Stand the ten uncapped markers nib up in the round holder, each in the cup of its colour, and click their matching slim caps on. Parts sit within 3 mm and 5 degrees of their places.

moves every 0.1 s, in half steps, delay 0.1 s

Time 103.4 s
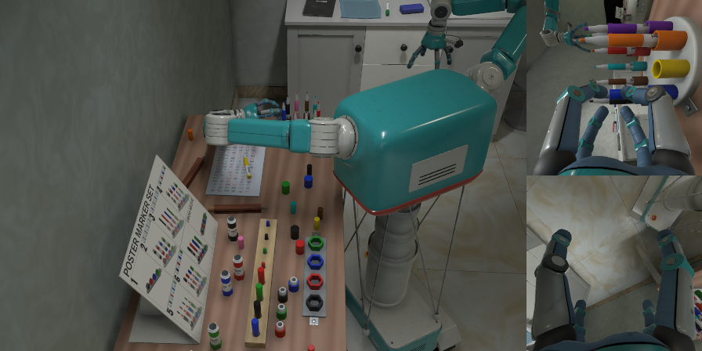C543 R638759669500600500401500488126t500427623i572500623m500572623r428500623e706693647 L499788643596510527511572431029t500522622i521500622m500479622r478500623e459745567

L477496468518530529500m500498501
L477498468521534532500t500501500r499500500
L479498468521536534500i501500500
L479498468521536534500
L479496468521534532500
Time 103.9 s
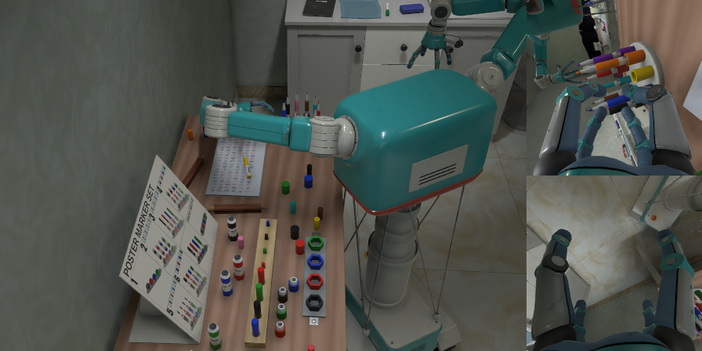C543 R638759669500600500401500488126t500427623i572500623m500572623r428500623e706693647 L494788635595532505476580445033t500523623i523500623m500477623r477500623e459740569

L479498468521534532500
L479498468521534532500e499458496
L479498468521534532500e498460490
L481498467521534534500e496464480
L481498467521534534500e495466476
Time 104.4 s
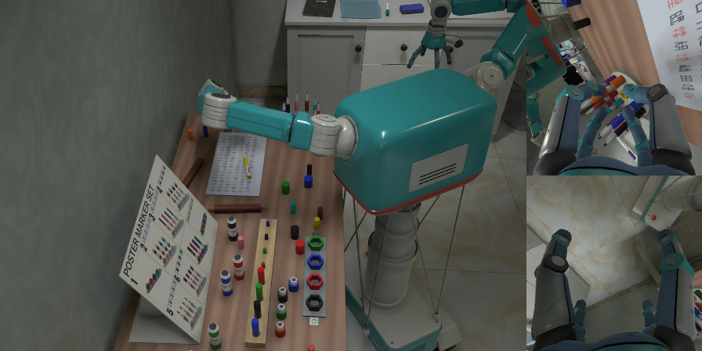C543 R638759669500600500401500488126t500427623i572500623m500572623r428500623e706693647 L487789625576563484435573478033t500523623i523500623m500477623r477500623e458728566

L481496467521534532500e497462474
L481498465521534532500
L481500465521534532500
L481500467521534532500
L481500467521534534500
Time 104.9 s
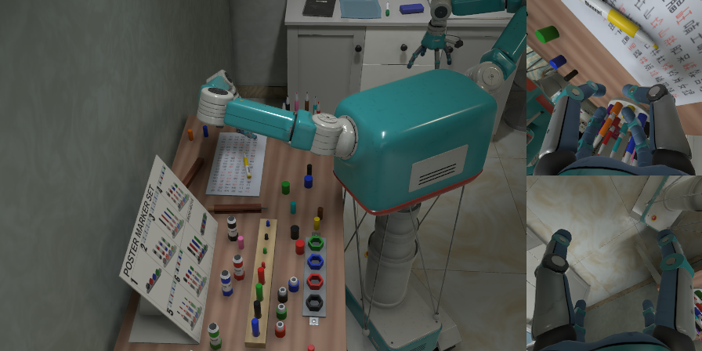C543 R638759669500600500401500488126t500427623i572500623m500572623r428500623e706693647 L481790617549585479415552511033t500523623i523500623m500477623r477500623e458720559

L481500465521534534500
L481502465521534532500
L481502465519532531500
L483502467518530529500
L487506474515522522500
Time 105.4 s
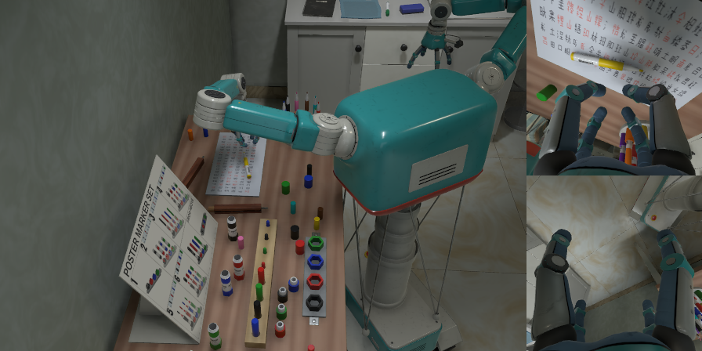C543 R638759669500600500401500488126t500427623i572500623m500572623r428500623e706693647 L474791607511599488414516549033t500523623i523500623m500477623r477500623e457714544

L492510483509514514500
L496508493
L500502498500502502500
hold
hold
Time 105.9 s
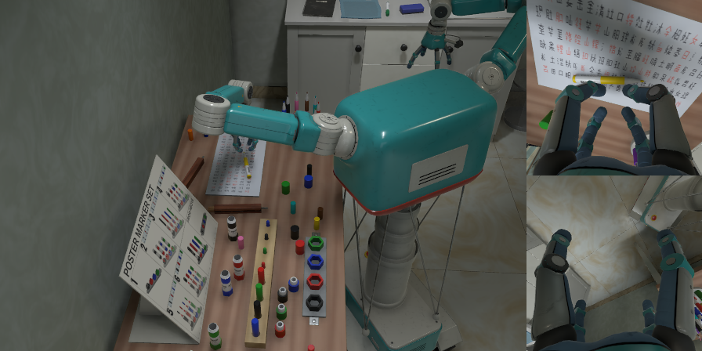C543 R638759669500600500401500488126t500427623i572500623m500572623r428500623e706693647 L473793605501600493418505557033t500523623i523500623m500477623r477500623e457714542

L502514498
L502534498
L502548498
L502552498
L502550498500502500500
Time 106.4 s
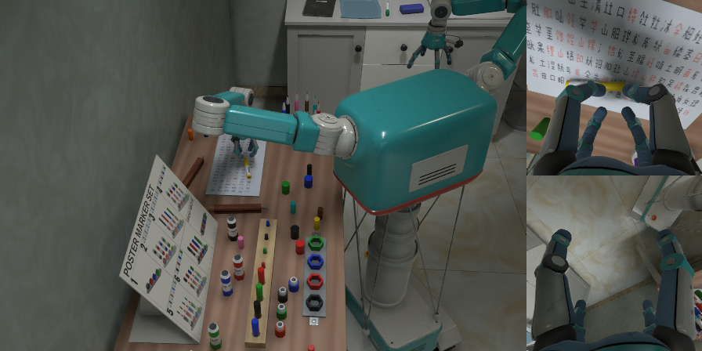C543 R638759669500600500401500488126t500427623i572500623m500572623r428500623e706693647 L473802604501600493418505557033t500523623i523500623m500477623r477500623e456717544

L502540498
L500524498
L500510498
L500502500
hold
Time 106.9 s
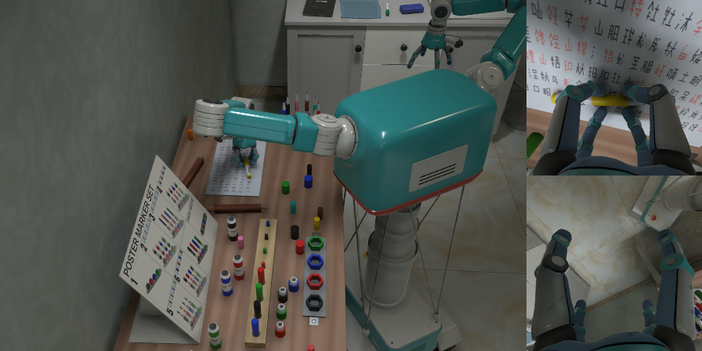C543 R638759669500600500401500488126t500427623i572500623m500572623r428500623e706693647 L473810604501600493418505558033t500523623i523500623m500477623r477500623e456721547

hold
hold
L502500498t500496500i496500500m500505500r505500500
L502504498
Lt500496500i496500500m500505500
Lt500496500i496500500m500505500r505500500
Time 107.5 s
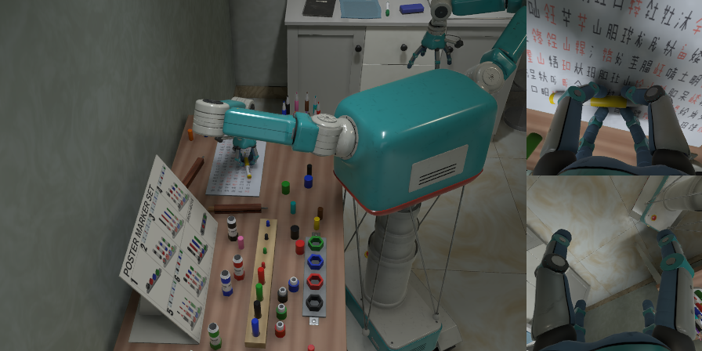C543 R638759669500600500401500488126t500427623i572500623m500572623r428500623e706693647 L473810605501600494418504558026t500520623i520500623m500481623r480500623e456721547

Lt500496500i496500500m500505500
Lt500501500i499500500m500501499r501500500
L499502496t500497498i494500497m500507496r506500497
L499498496t500492496i487500494m500513493r512500494
L499482496t500489495i484500492m500517492r516500492e501488496
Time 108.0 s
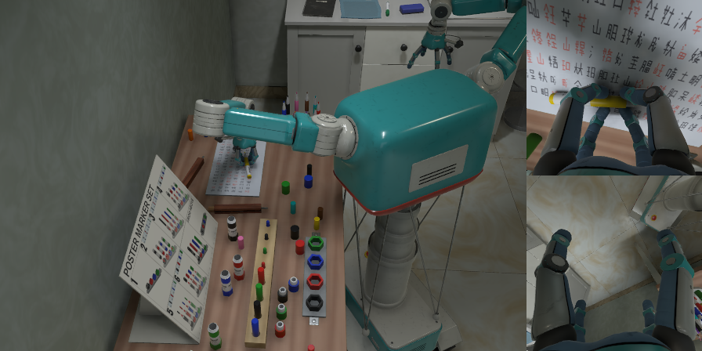C543 R638759669500600500401500488126t500427623i572500623m500572623r428500623e706693647 L473810604501600494418505558022t500518622i518500623m500483623r482500623e456721547

L502464498m500515492e502482491
L508452500507506496500m500515493e503478475
L516452501516512491500r513500494
L529456500525518485500m500514493
L539462500531524479500
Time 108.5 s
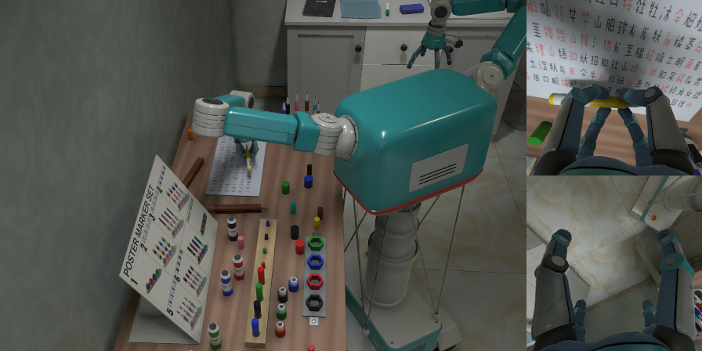C543 R638759669500600500401500488126t500427623i572500623m500572623r428500623e706693647 L476799605507600504424503564019t500517622i517500622m500484622r484500622e457716538

L543468499534528479500
L545470501536528478500
L546470503536526476500
L546472503534526477500
L546474507534528477500
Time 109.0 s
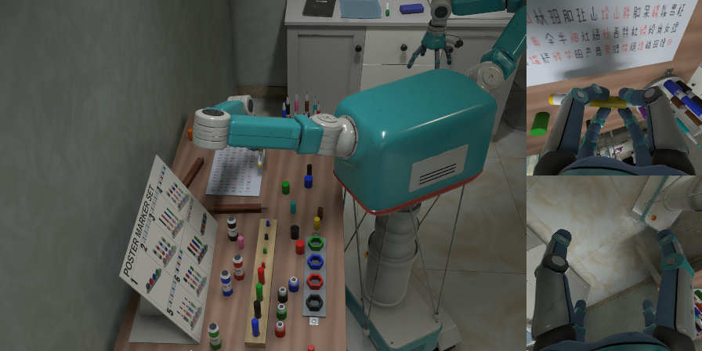C543 R638759669500600500401500488126t500427623i572500623m500572623r428500623e706693647 L488792606529591529440494580019t500517622i517500622m500484622r484500622e458715526

L545474509534528477500
L542472516536528478500
L537472523536528478500
L532476528536528478500
L530478535536528478500
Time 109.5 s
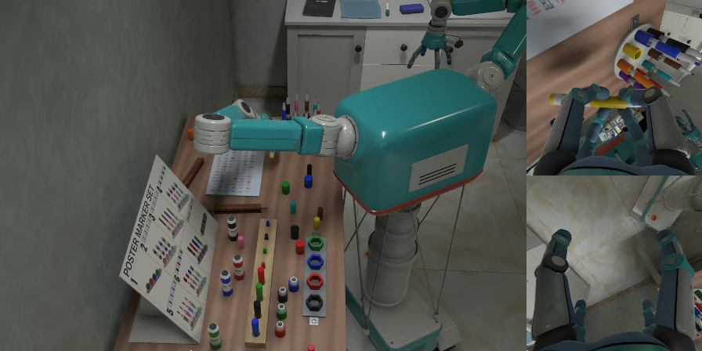C543 R638759669500600500401500488126t500427623i572500623m500572623r428500623e706693647 L499785611556570544460476588019t500517622i517500622m500484622r484500622e459715522

L524478540536528478500
L519480545534526479500
L516482548536526478500
L512482551536528476500
L510484551536528476500e490552563
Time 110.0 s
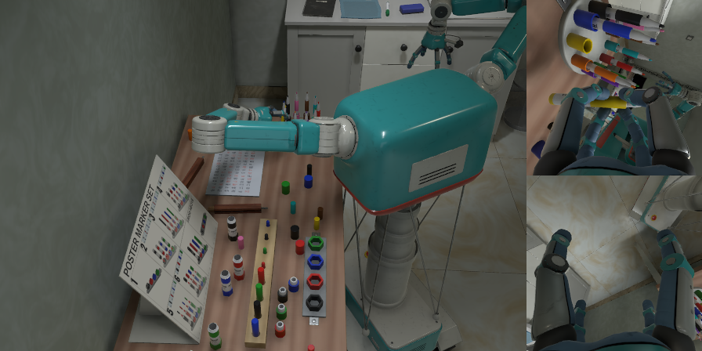C543 R638759669500600500401500488126t500427623i572500623m500572623r428500623e706693647 L506779624581538545476452584019t500517622i517500622m500484622r484500622e455727535

L510484551536526478500
L510486551536526478500
L509490545533524481500
L506502527523518485500
L502514510516512491500
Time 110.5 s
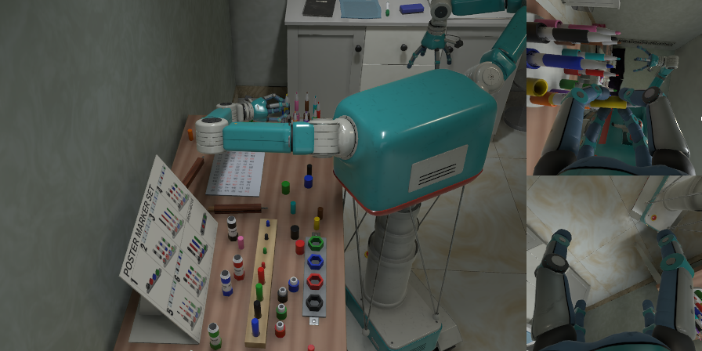C543 R638759669500600500401500488126t500427623i572500623m500572623r428500623e706693647 L508776636594512533483433572019t500517622i517500622m500484622r484500622e455739550

L500512500i485501492m501514493r513501493
hold
L502498498500500500500
Li485501492m501514493r513501493
Li485501492m501514493r513501493
L500506500502500502500i485501493r513501494
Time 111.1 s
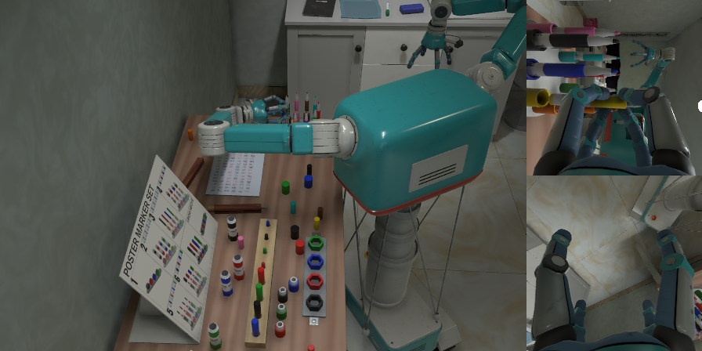C543 R638759669500600500401500488126t500427623i572500623m500572623r428500623e706693647 L508778636595507530483429569019t500517622i517500622m500484622r484500622e456744554

L500514500503500504500i485501493r513501494
L500522500i485501493r513501494
L502528500500500502500i485501492m501514493r513501493
L502534498i485501492m501514493r513501493
L500536498i485501492m501514493r513501493
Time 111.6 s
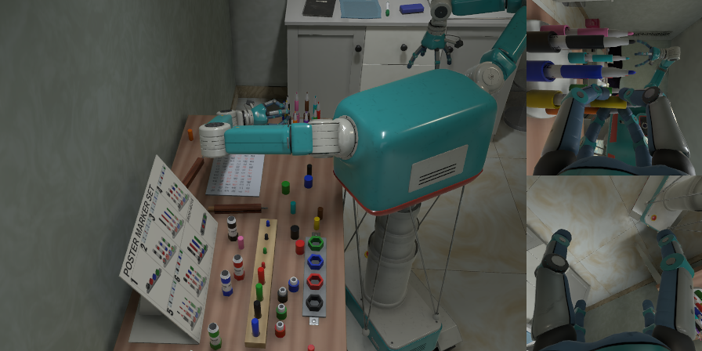C543 R638759669500600500401500488126t500427623i572500623m500572623r428500623e706693647 L508784637595508530485428568019t500517622i517500622m500484622r484500622e456747555

L500530500i485501492m501514493r513501494
L500520500i485502492m501514493r513502494
L502508500i485502492m501514493r513502494
L500502498i485502492m501514493r513502493
Li485502492m501514493r513502493
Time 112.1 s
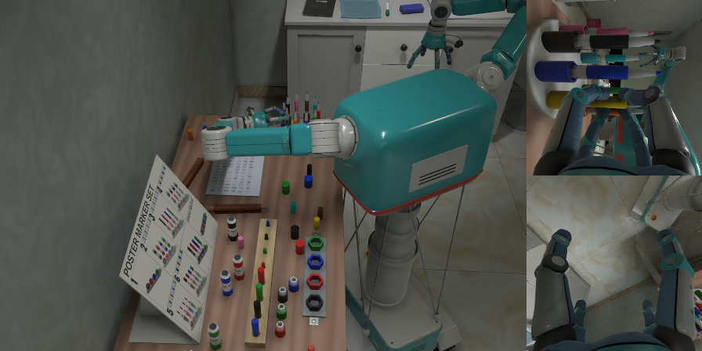C543 R638759669500600500401500488126t500427623i572500623m500572623r428500623e706693647 L508791637595508530485428568019t500517622i517500622m500484622r484500622e457751556

Li485502492m501514493r513502493
Lt500493497i489501495m501510496r510501496
L498498498t500497499i496500499m500504499r503500499
L495498497t500501500i501500500m500499500r499500500
L491496496t500502500i502500500m500498500r498500500
L487492495t500503499i503500499m500497499r497500499
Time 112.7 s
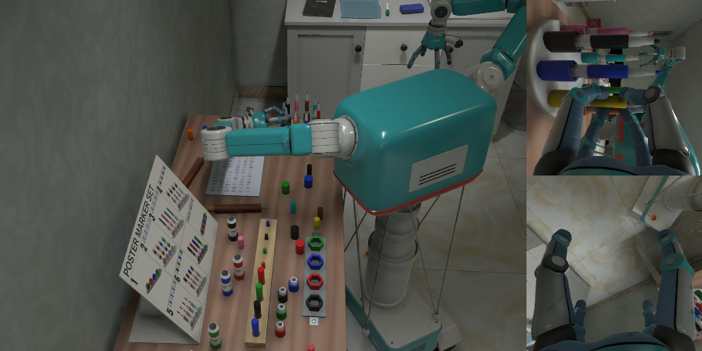C543 R638759669500600500401500488126t500427623i572500623m500572623r428500623e706693647 L508791636595508530485428568022t500519623i519500623m500483623r482500622e457751556

L480484494
L474476493t500502500i502500500m500496500r497500500e495476497
L470478504498500509500t500502501i502500501m500496501r497500501e497472505
L468484521494500522500t500502501i502500501r497500501
L470490531489500535500i502500501
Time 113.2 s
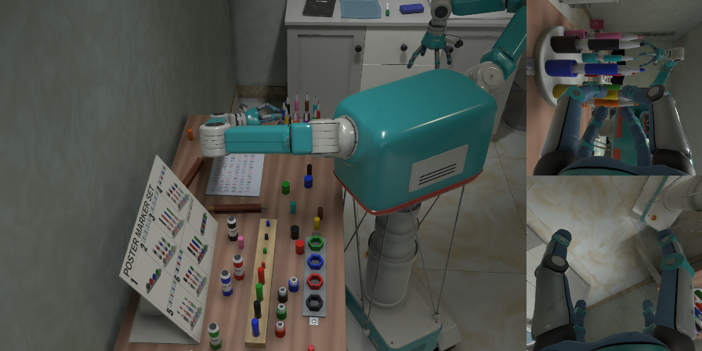C543 R638759669500600500401500488126t500427623i572500623m500572623r428500623e706693647 L501787636594513530488429569030t500522622i522500623m500478623r479500622e456747555

L470494535486500544500m500498500
L471494537485500548500m500499500
L471494539484500550500i501500500
L471494539484500550500
L473494538485500548500
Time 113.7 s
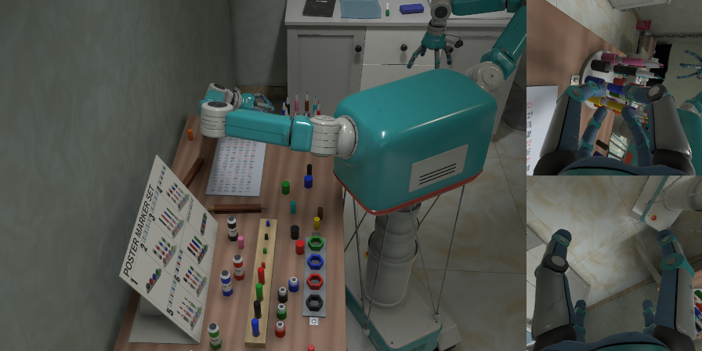C543 R638759669500600500401500488126t500427623i572500623m500572623r428500623e706693647 L492787646580554525516440578033t500523623i523500623m500477623r477500623e457735564

L473494536485500548500
L473494536486500550500e528450556
L473494538486500550500e534450556
L473494538485500548500
L473496538485500548500
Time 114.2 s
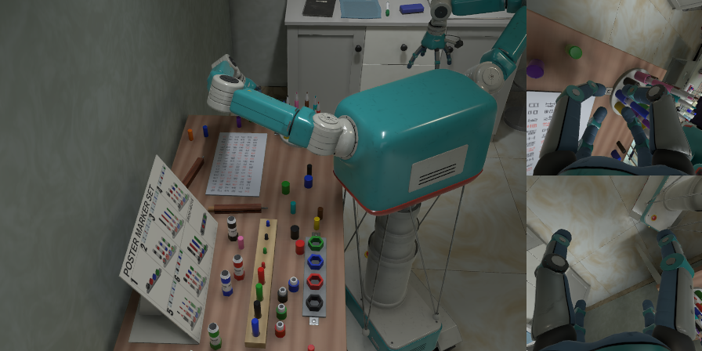C543 R638759669500600500401500488126t500427623i572500623m500572623r428500623e706693647 L484787657547587515538465585033t500523623i524500623m500477623r477500623e464722577

L471498537485500548500
L473496538485500548500
L476498533486500544500
L486508521491500535500
L497518507494500522500
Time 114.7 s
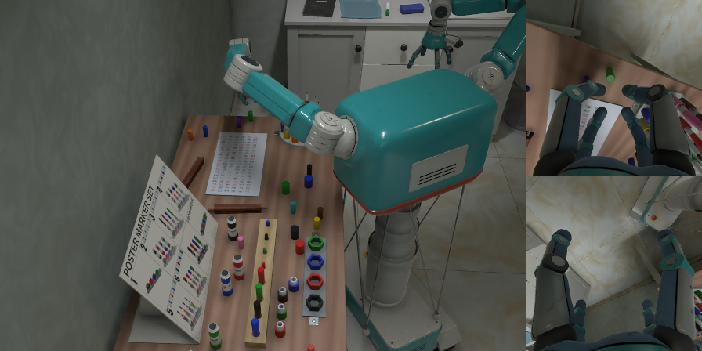C543 R638759669500600500401500488126t500427623i572500623m500572623r428500623e706693647 L476787666507600502547495588033t500523623i524500623m500477623r477500623e477716594

L502512498496500511500
L502502498
hold
hold
L502512498i499500499m500501499
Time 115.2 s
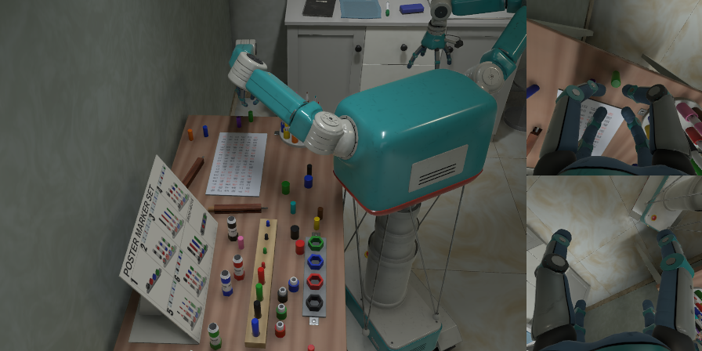C543 R638759669500600500401500488126t500427623i572500623m500572623r428500623e706693647 L475790666500600499547501588033t500523623i524500623m500477623r477500623e480716597

L502528500t500497499i493500498m500506498r505500499
L504538501t500501500i499500500m500501500r499500500
L504540501t500497499i496500499m500504499r504500499
L502538500t500501501i503500501m500498501r498500501
L502532498
